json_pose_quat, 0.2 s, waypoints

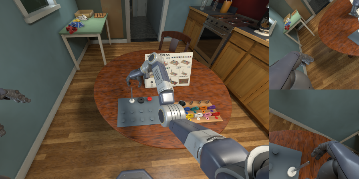R 643 -46 951, 0 2 -100, 33 94 2, 55, tips 15 12 124, 24 81 125, 6 81 125, -10 40 66, -21 39 59. L 322 370 1163, 0 0 -100, -100 0 0, 96, tips 15 12 123, 21 -106 124, 4 -106 125, -13 -107 122, -28 -104 102. Base. Camera 113 -5 1472, 68 -6 -73, -8 -100 0
{"right": {"position": [0.643, -0.046, 0.951], "rotation": [0.000, 0.168, 0.986, 0.012], "gripper": 0.055, "thumb": [0.015, 0.012, 0.124], "index": [0.024, 0.081, 0.125], "middle": [0.006, 0.081, 0.125], "ring": [-0.010, 0.040, 0.066], "little": [-0.021, 0.039, 0.059]}, "left": {"position": [0.322, 0.370, 1.163], "rotation": [0.000, 0.708, -0.707, 0.001], "gripper": 0.096, "thumb": [0.015, 0.012, 0.123], "index": [0.021, -0.106, 0.124], "middle": [0.004, -0.106, 0.125], "ring": [-0.013, -0.107, 0.122], "little": [-0.028, -0.104, 0.102]}, "base": [0.000, 0.000, 0.000]}

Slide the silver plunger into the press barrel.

{"right": {"position": [0.648, -0.033, 0.951], "rotation": [0.001, 0.102, 0.995, 0.014], "gripper": 0.054, "thumb": [0.015, 0.011, 0.124], "index": [0.024, 0.082, 0.125]}}
